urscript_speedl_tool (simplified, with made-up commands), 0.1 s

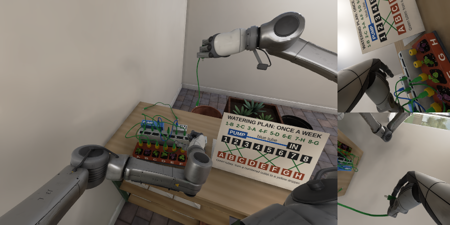R 127 184 534, -42 40 82, -90 -5 -43, 0, tips 18 40 122, 20 62 123, 7 49 67, -11 46 60. L 80 545 411, -52 48 71, -82 -6 -56, 56, tips 10 -1 134, 17 -99 136, 7 -47 80, -11 -43 71. Base. Head -19 42. Camera 714, 0 67 74, 100 0 0

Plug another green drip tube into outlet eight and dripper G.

right: speedl(in_tool([0.000, 0.000, 0.000, 0.00, 0.00, 0.00]), a=5)
right: rq_move(255)
right: set_thumb([0.000, 0.000, 0.009])
right: set_index([0.000, 0.000, 0.000])
right: set_middle([0.000, 0.000, 0.000])
right: set_ring([0.000, 0.000, 0.000])
left: speedl(in_tool([-0.100, -0.160, 0.016, 0.54, 0.08, 0.43]), a=5)
left: rq_move(146)
left: set_thumb([0.006, -0.026, 0.010])
left: set_index([0.000, 0.039, 0.006])
left: set_middle([0.000, 0.000, 0.000])
left: set_ring([0.000, 0.000, 0.000])
set_base([0.000, 0.000, 0.00])
set_head([0.00, 0.00])
